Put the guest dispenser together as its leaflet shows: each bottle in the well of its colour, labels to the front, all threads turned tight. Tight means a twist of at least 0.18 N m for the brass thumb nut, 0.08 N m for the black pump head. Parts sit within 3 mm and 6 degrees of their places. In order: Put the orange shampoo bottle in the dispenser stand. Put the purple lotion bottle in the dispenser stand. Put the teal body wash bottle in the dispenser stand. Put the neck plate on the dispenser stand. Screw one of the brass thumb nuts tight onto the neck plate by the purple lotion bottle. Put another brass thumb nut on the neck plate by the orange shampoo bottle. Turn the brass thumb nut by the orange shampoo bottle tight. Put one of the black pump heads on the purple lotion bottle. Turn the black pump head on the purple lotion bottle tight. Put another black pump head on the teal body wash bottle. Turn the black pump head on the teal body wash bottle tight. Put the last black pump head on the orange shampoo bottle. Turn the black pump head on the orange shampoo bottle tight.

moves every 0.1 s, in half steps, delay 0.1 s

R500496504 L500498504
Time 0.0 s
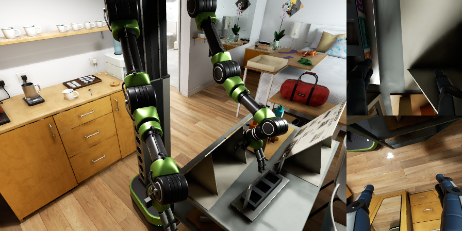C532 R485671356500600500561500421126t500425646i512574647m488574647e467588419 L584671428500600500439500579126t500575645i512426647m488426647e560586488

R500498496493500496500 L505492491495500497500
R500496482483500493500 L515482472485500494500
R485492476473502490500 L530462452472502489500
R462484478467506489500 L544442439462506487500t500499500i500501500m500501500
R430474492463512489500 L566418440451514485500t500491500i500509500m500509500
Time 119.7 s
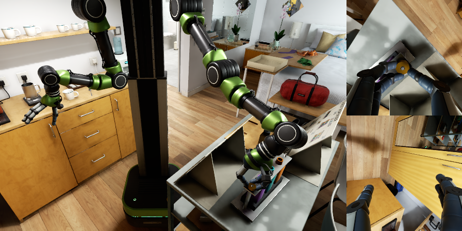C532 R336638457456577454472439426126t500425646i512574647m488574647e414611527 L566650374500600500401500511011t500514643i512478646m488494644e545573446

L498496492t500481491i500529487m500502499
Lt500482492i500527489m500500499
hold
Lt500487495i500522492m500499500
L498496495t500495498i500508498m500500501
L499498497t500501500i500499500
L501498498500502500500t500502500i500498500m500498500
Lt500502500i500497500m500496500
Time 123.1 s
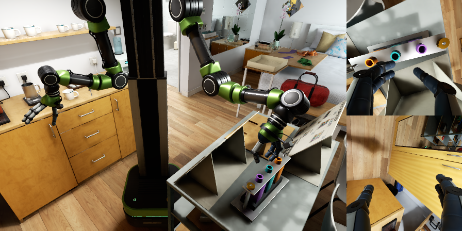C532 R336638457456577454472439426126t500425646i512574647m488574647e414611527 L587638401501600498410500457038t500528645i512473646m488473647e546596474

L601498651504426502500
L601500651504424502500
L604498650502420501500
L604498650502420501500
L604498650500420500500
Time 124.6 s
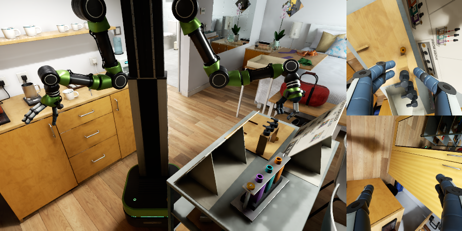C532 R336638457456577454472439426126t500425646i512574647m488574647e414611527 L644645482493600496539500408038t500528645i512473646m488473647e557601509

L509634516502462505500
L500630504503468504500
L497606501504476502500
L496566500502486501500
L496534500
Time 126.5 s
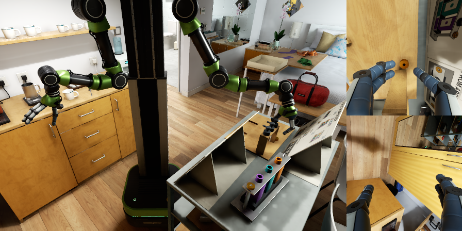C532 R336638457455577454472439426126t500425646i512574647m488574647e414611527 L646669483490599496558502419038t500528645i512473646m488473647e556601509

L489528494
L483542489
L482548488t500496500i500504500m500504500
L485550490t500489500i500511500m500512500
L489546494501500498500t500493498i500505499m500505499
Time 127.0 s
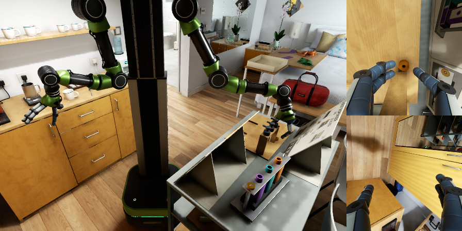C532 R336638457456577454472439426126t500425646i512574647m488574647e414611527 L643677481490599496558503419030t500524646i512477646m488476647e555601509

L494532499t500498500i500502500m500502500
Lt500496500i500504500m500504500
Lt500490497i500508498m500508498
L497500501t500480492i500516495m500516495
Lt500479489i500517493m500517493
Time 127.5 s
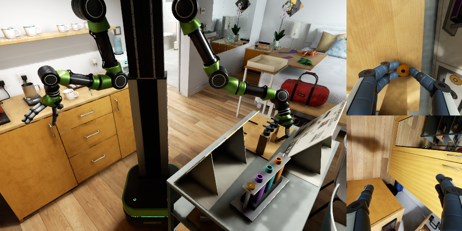C532 R336638457455577454472439426126t500425646i512574647m488574647e414611527 L643681480490599496558503419018t500517645i512482646m488482646e556601508

Lt500481492
Lt500487495i500513495m500513495
Li500514495
hold
Li500513496
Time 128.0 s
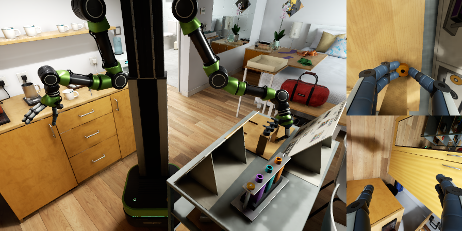C532 R336638457455577454472439426126t500425646i512574647m488574647e414611527 L643681480490599496558503419016t500516644i512482646m488483646e556601508

hold
hold
L497470501
L497438501
L499392502
L499356502t500488496m500512496
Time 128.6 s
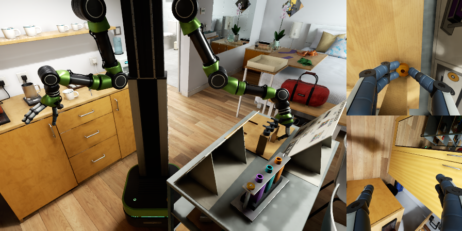C532 R336638457455577454472439426126t500425646i512574647m488574647e414611527 L643676480491599496558503419016t500516644i512482646m488483646e554602509

L497334501501498498500t500487495i500513495
L495330497504494497500t500485494i500515494m500514495
L490344485505494496500t500482493i500516494m500515495
L484364471504496493500t500482492m500515494
L475392448504502493500
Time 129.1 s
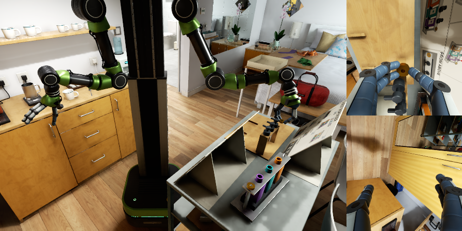C532 R336638457455577454472439426126t500425646i512574647m488574647e414611527 L643648480493600497560502420016t500516644i512483646m488483646e552603508

L465414425503506495500t500483493
L456442400503512495500
L447462379502518492500t500489496i500511496m500510496
L439480359502522496500t500490496
L433490344502524501500
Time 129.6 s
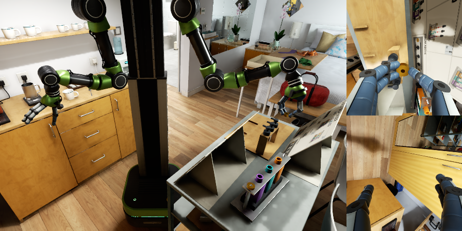C532 R336638457455577454472439426126t500425646i512574647m488574647e414611527 L635631461498600500555501416017t500517644i512483646m488483646e549603501

L430496334502526505500t500489496i500510496m500510497
L429502331502526510500
L430506334502524510500
L433512344501522512500t500486495i500513496m500512496
L443520372500516509500t500484494i500514495m500513495
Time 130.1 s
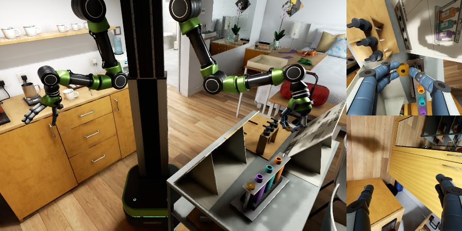C532 R336638457455577454472439426126t500425646i512574647m488574647e414611527 L622632428494600503540505408017t500517644i512483646m488483646e550600487

L458524408499512506500t500482492i500516494m500515494
L475520446t500483493
L486510475i500515494m500514494
Lt500486495i500513495m500512495
Lt500490497i500510497m500509497
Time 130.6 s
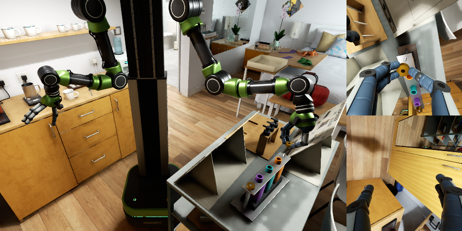C532 R336638457456577454472439426126t500425646i512574647m488574647e414611527 L616636413490599504533507406016t500517644i512483646m488484646e550597482

hold
Lt500489496i500510496
hold
hold
hold
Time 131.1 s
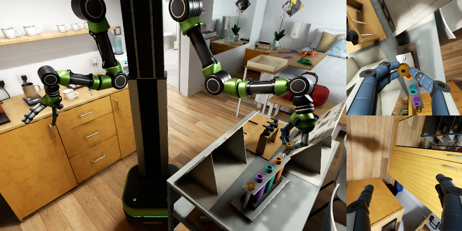C532 R336638457456577454472439426126t500425646i512574647m488574647e414611527 L616636413490599503533506406017t500517645i512483646m488484646e550597482

hold
L498498504
hold
L498498504
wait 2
L497512505497500501500
L496526507495500502500
L496538507
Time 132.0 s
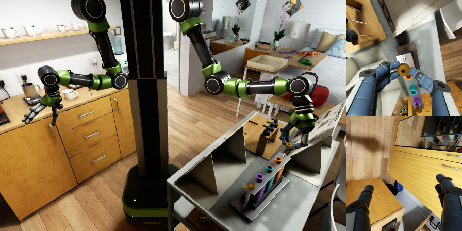C532 R336638457456577454472439426126t500425646i512574647m488574647e414611527 L616638413490599502533505406017t500517645i512483646m488484646e550598482

L497538505
L498528504
hold
hold
hold
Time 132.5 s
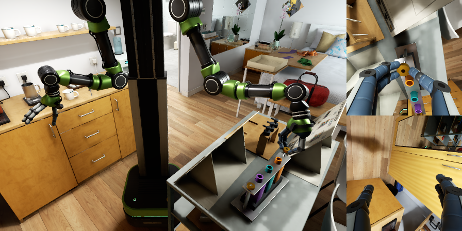C532 R336638457456577454472439426126t500425646i512574647m488574647e414611527 L616643414490599501533504406017t500517645i512483646m488484646e549599483

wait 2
L498498504
L498502504
L498506504
L497510501
L497512501
L497512501
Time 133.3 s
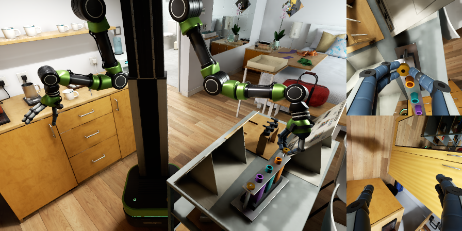C532 R336638457456577454472439426126t500425646i512574647m488574647e414611527 L616645414490599501533504406017t500517645i512483646m488484646e549599484

L499512502
L498514504
L498514504
L498510504
hold
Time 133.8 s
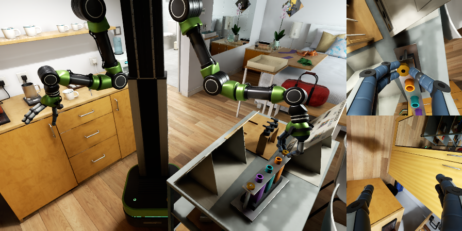C532 R336638457456577454472439426126t500425646i512574647m488574647e414611527 L616648414490599501533504406017t500517645i512483646m488484646e549599484

hold
L498496504t500485494i500512496m500511496
hold
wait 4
L498498504500542500500t500483493i500513495m500513495
L498498504501586498500
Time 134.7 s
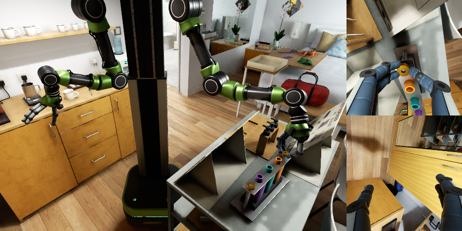C532 R336638457456577454472439426126t500425646i512574647m488574647e414611527 L615648413490599501532504406016t500517645i512483646m488484646e549599484

L498498504500620500500m500512495
L496498503500636500500t500484493
L495498504499640502500
L495498504499642502500
L495496504499642502500t500482493
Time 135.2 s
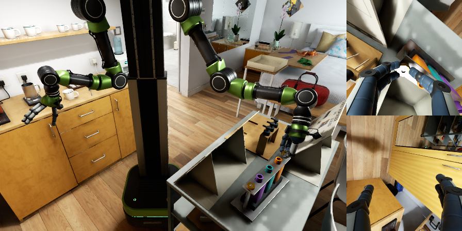C532 R336638457456577454472439426126t500425646i512574647m488574647e414611527 L615648413495599509454506411016t500518644i512484645m488485646e559590476

L495496504499636502500t500486495i500510497m500509497
L495496504500600504500t500495498i500503499m500503499
L495496504500560504500t500501500i500499500m500499500
L497496505501526503500t500502500i500498500m500498500
Lt500503500i500497500m500497500
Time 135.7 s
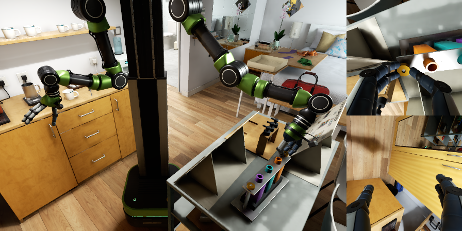C532 R336638457456577454472439426126t500425646i512574647m488574647e414611527 L615648414501599510407505463019t500519645i512482646m488484646e565581470

hold
L496498503m500498500
hold
L497498501498498499500
L498498504488484501500
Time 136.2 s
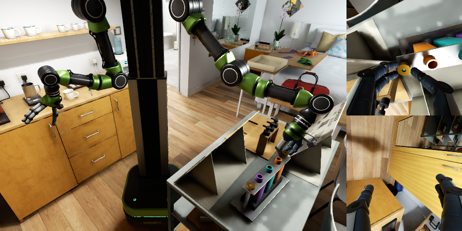C532 R336638457456577454472439426126t500425646i512574647m488574647e414611527 L615648414501599510407505465024t500522645i512480646m488481646e565581469

L500498504478464499500
L502498505479428498500
L500498504487396495500i500499500m500498500
L498496504495370497500t500501500
L497496501496358498500
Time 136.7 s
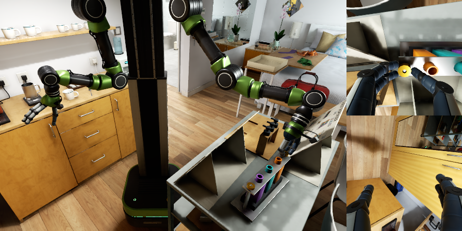C532 R336638457455577454472439426126t500425646i512574647m488574647e414611527 L615648414501600501428502430026t500523645i512479646m488480646e557592479

L497496501496352500500
L497498501496352500500t500499500
L497498501496352498500
L499496502496360498500t500502501i500503501m500503501
L498496499496398498500
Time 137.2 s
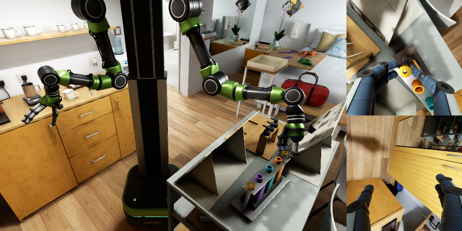C532 R336638457455577454472439426126t500425646i512574647m488574647e414611527 L615648414500600501520501402027t500523645i512479646m488479646e545602486

L498496499496450498500t500501500i500500501m500501500
L498498499498524499500t500492498i500505498m500504498
L497500501501588498500t500497500i500502500m500502500
L499498502501632498500t500496501
L497498501500652500500t500496499i500503499m500502500
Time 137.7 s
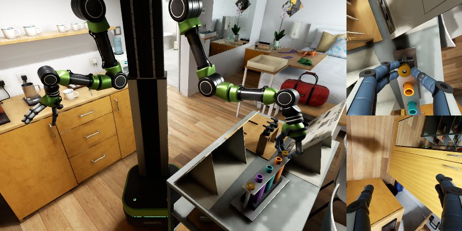C532 R336638457456577454472439426126t500425646i512574647m488574647e414611527 L615648414500600501526501403022t500522645i512483646m488482646e546601485

L497496501497660501500t500487495i500510497m500509497
L495496502498662504500t500482492i500512495m500512495
L495494504498662504500t500486494i500508497m500509496
L494494503498646504500t500489497i500507498m500508498
L495492504498564504500t500497499i500502499m500503499
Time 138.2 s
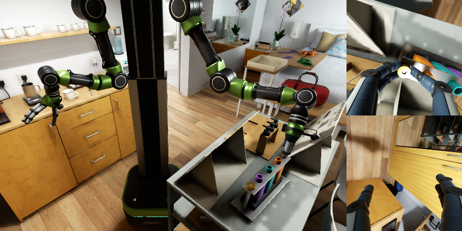C532 R336638457455577454472439426126t500425646i512574647m488574647e414611527 L615649414502600501427502432018t500520644i512486645m488484646e560590477

L495494504498470504500t500501500i500499500m500499500
L497494505499394502500t500502500i500498500m500498500
L495496504499356502500t500503500i500497500m500497500
L496496503497342501500i500497500
L497496501497340501500
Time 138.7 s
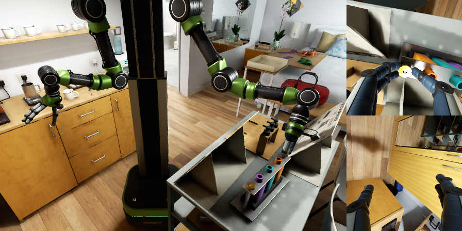C532 R336638457456577454472439426126t500425646i512574647m488574647e414611527 L615648414501600501453502412024t500524645i512483646m488481646e553596482

L498496499496338498500
L499496497496346498500t500501500i500500501m500502500
L499496497495388497500t500494499i500503500m500504499
L499496497496446495500t500484495i500510497m500511497
L497498501499524497500t500475490i500518493m500518493
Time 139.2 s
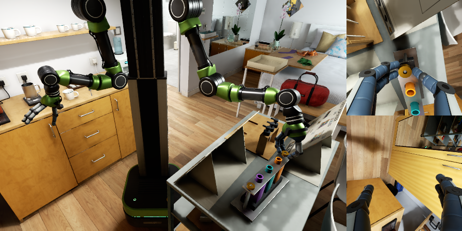C532 R336638457456577454472439426126t500425646i512574647m488574647e414611527 L615648414500600500547500412022t500522645i512483646m488482646e543603486

L496498503501588498500i500517493m500518493
L496498503500632500500t500482493i500514495m500516494
L496498503499652502500i500512496m500515495
L495496502497660501500t500484494i500511496m500513495
L494496503497662501500
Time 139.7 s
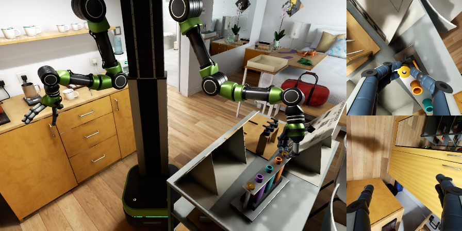C532 R336638457455577454472439426126t500425646i512574647m488574647e414611527 L616648414501600502485502401017t500520644i512486645m488484645e551597483

L494496503498664504500t500485495i500510496m500512496
L494496503498656504500t500486495
L493496505500614504500i500509496m500511496
L493496505500566504500t500487495i500509497
Lt500490497i500507498m500509497
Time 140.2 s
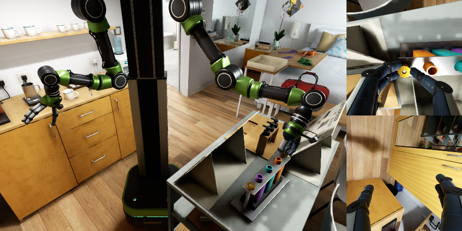C532 R336638457455577454472439426126t500425646i512574647m488574647e414611527 L615648414502600500410502457018t500520644i512486645m488484646e563586474

L494496506501512503500t500488496i500508497m500510496
Li500509497
hold
hold
L496496503500500500500
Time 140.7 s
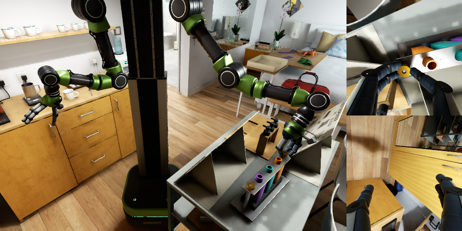C532 R336638457455577454472439426126t500425646i512574647m488574647e414611527 L615648413501600500407501464018t500520644i512486646m488484646e563585473

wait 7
Lt500489496
Lt500495499i500504499m500505499
L494498506500492500500t500501500i500499500m500499500
L496498507500452500500t500502500i500498500m500498500
L497498505500404500500t500503500i500497500m500497500
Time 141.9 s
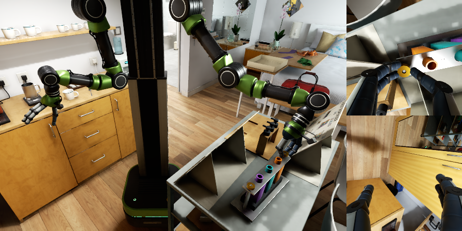C532 R336638457455577454472439426126t500425646i512574647m488574647e414611527 L615648414501600500409501458021t500521644i512484646m488482646e563586474

L498498504500366500500
L497498501497348501500m500499500
L497496501496342500500
L497496501496340500500
L497496501496338498500
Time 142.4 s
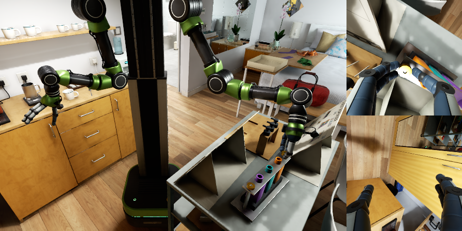C532 R336638457455577454472439426126t500425646i512574647m488574647e414611527 L615649414500600502485502401025t500524645i512482646m488480646e550598484

L498496499496348498500t500498501i500501501m500502501
L497496496496390495500t500501500i500500501m500499500
L499496497496446495500t500494498i500505498m500505498
L497498501498522499500t500484494i500514495m500513495
L498498504500588500500t500476490i500520492m500519493
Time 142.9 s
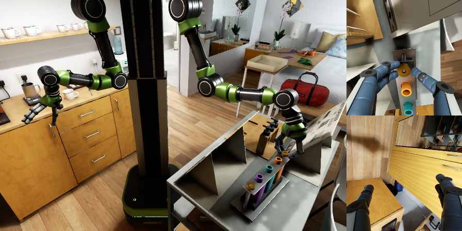C532 R336638457456577454472439426126t500425646i512574647m488574647e414611527 L615648414500600500546500411019t500520644i512485646m488483645e543603486

L499498502500632500500
L497496501498652499500i500515494
L497496501497660501500t500481492i500514494m500514495
L497496501497662501500t500482494i500513495m500513496
L496496503498662504500t500483494m500512496
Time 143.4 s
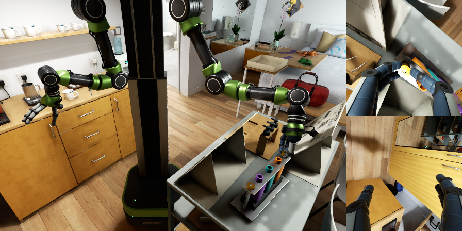C532 R336638457456577454472439426126t500425646i512574647m488574647e414611527 L615649414502600501453502412017t500520643i512487645m488485645e554595481

L495496502498646504500t500487496i500509497m500509497
L496496503498566504500t500496499i500503499m500503499
L496496503498472504500t500501500i500499500m500499500
L496496503499396502500t500502500i500498500m500498500
L496498503499358502500
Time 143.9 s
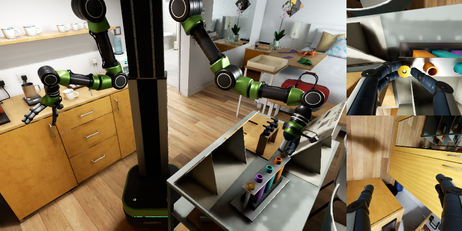C532 R336638457455577454472439426126t500425646i512574647m488574647e414611527 L616649414501600501428501430021t500522644i512485646m488483646e559591478

L497496501497344501500
L497496501497338501500
L498496499496338498500t500499499
L498496499496346498500t500503501i500499500m500498500
L499496497496390495500t500496500i500504499m500503500
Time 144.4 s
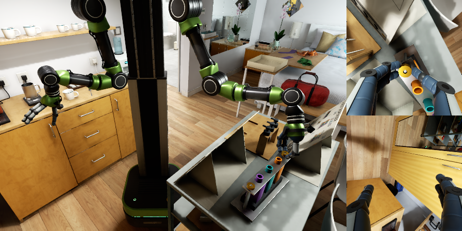C532 R336638457455577454472439426126t500425646i512574647m488574647e414611527 L615649414499600502528502404024t500524644i512484646m488482646e545601485

L499496497496446495500t500485496i500512496m500512497
L497498501499524497500t500475490i500520492m500519493
L497498501500588500500t500478490i500519492m500519492
L497498501500630500500t500480491i500518493m500518493
L497496501499650502500t500482493i500515494m500516494
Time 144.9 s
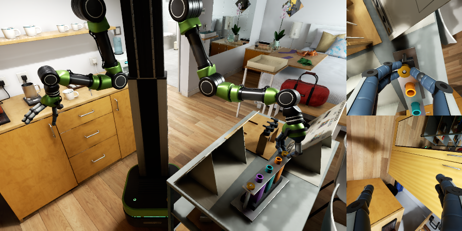C532 R336638457456577454472439426126t500425646i512574647m488574647e414611527 L615649414500600502516501401017t500519644i512487645m488484646e546601485

L495496502497660501500t500484494i500513495m500514495
L495496502497662501500t500485495i500512496m500513496
L495496502496662503500t500486496m500512496
L495496502498646504500t500490497i500509497m500509497
L495496502498564504500t500496499i500503499m500503499
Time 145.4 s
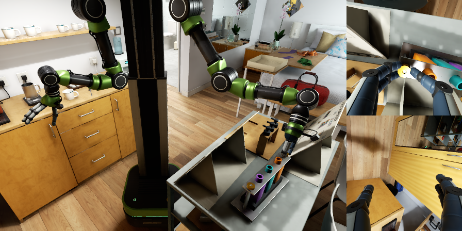C532 R336638457456577454472439426126t500425646i512574647m488574647e414611527 L615649414502600500421502439017t500520644i512487646m488484646e560589477

L495498502499470502500t500500499i500499500m500499500
L496498503499394502500t500502500i500498500m500498500
L496498503499356502500t500503500i500498500m500498500
L497496501497342501500t500502500
L497496501496336500500
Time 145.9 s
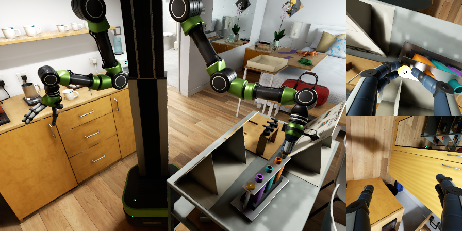C532 R336638457456577454472439426126t500425646i512574647m488574647e414611527 L615649414500600502462502408024t500524644i512484646m488481646e553596482

L498494499496336498500i500500499
L499494497495344497500
L500494496494386494500
L502494496494434494500t500499499
hold
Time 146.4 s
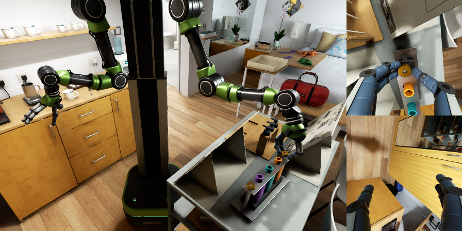C532 R336638457456577454472439426126t500425646i512574647m488574647e414611527 L615649414500600500550500413024t500524644i512483646m488481646e543603486

Lt500498500
Lt500497500
hold
Lt500500502i500498501m500502500
L497496501502500501500t500499502
L496496500502510501500m500500501
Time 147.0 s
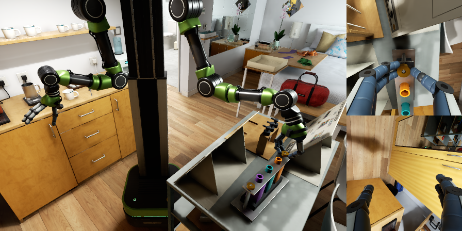C532 R336638457456577454472439426126t500425646i512574647m488574647e414611527 L615648414501600500553499415023t500521645i512482646m488481647e542603486

L496498500502550501500t500497499i500503499m500503499
L495498502502598501500t500488495i500510496m500511496
L496498503501634503500t500481491i500516494m500516493
L499498502499652502500t500484493i500514495m500512496
L499496502496658503500t500485494m500509497
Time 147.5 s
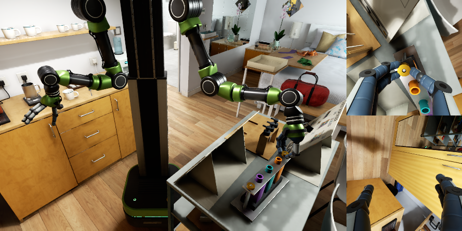C532 R336638457456577454472439426126t500425646i512574647m488574647e414611527 L615649414500600503495503400017t500518644i512483646m488485645e549599484

L499494502496662503500t500486495
L499494502495662504500
L497494501497646505500t500490497i500510497m500507498
L498494499498564504500t500496499i500504499m500503499
L498496499499470502500t500501500i500499500m500499500
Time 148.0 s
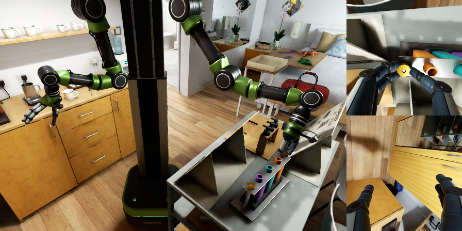C532 R336638457456577454472439426126t500425646i512574647m488574647e414611527 L615649414501600501415501448018t500519644i512482646m488485646e561588475

L498496499500396500500t500502500i500498500m500498500
L500496500498358499500i500498500m500498500
L499496502498342499500i500498500
L497498501498338499500
L497496501496338498500
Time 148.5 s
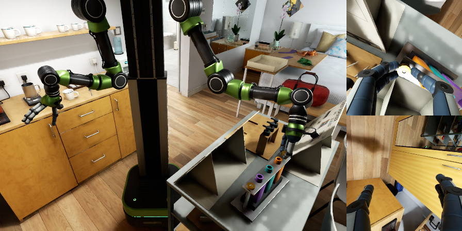C532 R336638457455577454472439426126t500425646i512574647m488574647e414611527 L615649414500600503484503401023t500522644i512480646m488482646e550598483

L498496499495346497500t500502501i500503501m500501501
L498496499496388495500t500496499i500504499m500503499
L498496499496444495500t500485495i500512496m500511496
L498496499498522499500t500475489i500519492m500519492
L497498501500588500500t500479491i500517493m500516494
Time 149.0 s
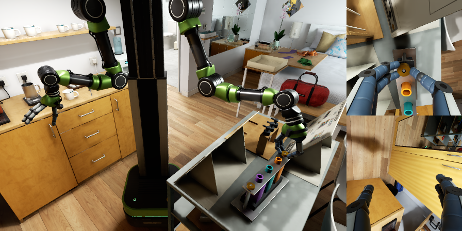C532 R336638457456577454472439426126t500425646i512574647m488574647e414611527 L615649414500600501546501411017t500518644i512483646m488485645e543602486

L497496501500632500500t500484494i500515495m500512496
L496496503497652501500t500485495i500513496m500511497
L497496501497660501500t500484494i500514495m500512496
L497496501496662503500
L497496501496662503500t500486494i500513495m500510496
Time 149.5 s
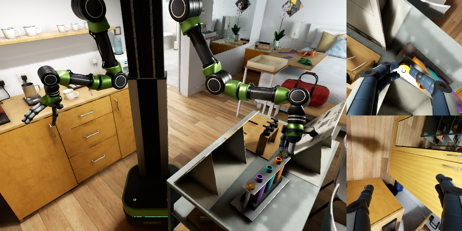C532 R336638457456577454472439426126t500425646i512574647m488574647e414611527 L615649414501600502453503412017t500518644i512483646m488486645e554595481

L497496501497646505500t500490497i500509497m500507498
L497496501498564504500t500497499i500503499m500503499
L498496499498470504500t500501500i500499500m500499500
L498498499499396502500t500502500i500498500m500498500
L498498499500358500500t500502500i500497500m500498500
